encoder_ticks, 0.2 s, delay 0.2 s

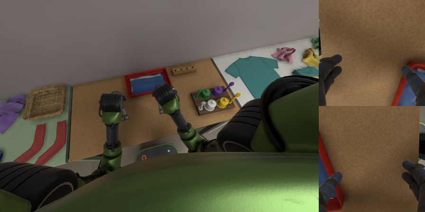R joints -27 -7 138 -20 -95 -156, 397 -102 147, 0 0 -100, -100 8 0, 110, tips 0 -64 145, 12 63 147, -12 63 147. L joints -22 -7 137 -16 -93 -161, 411 123 147, 0 0 -100, 100 7 0, 109, tips 0 64 146, 12 -62 147, -12 -63 146. Torso joints 612. Base. Camera 91 -15 795, 40 -10 -91, -25 -97 0
1741,1967,3615,1820,969,268,110,0,-64,145,12,63,147,-12,63,147,1800,1973,3608,1861,986,220,109,0,64,146,12,-62,147,-12,-63,146,612,0,0,2048

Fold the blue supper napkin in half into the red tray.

done
